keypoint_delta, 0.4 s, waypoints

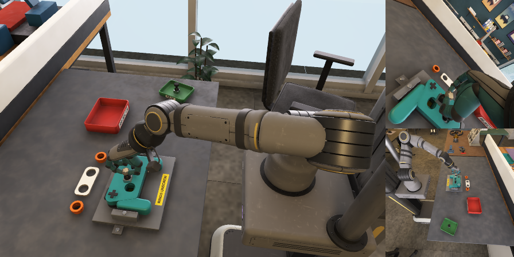R -157 580 435, 0 100 0, -99 0 14, 6, tips 15 25 90, 15 50 91, 5 38 53. Base. Camera 1560, 1 70 72, 100 -1 0

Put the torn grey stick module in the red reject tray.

R449498630492500498505500501t501512495i502489494m500500500
